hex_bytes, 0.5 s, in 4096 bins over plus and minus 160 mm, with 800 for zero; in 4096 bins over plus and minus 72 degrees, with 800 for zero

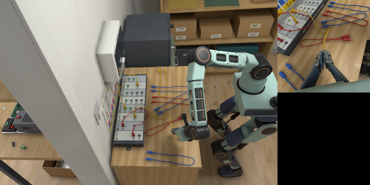R 90 1184 715, -35 78 52, 82 -1 57, 2. Base. Camera 2005, -7 75 65, 100 10 0

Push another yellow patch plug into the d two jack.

7DF7BD9A57FB80780FCBD800800800
